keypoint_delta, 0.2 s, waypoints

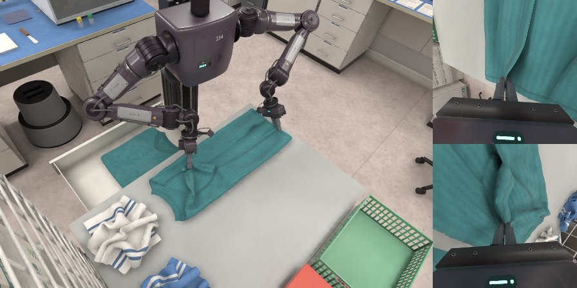R -46 993 645, 2 85 -53, 17 -53 -83, 3. L 373 1003 887, 39 82 -41, -57 57 59, 3. Base. Camera 1816, 5 79 61, 100 -7 0

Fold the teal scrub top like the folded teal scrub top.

R499500501501498496499503503 L501500499497502503502497498 B500500500
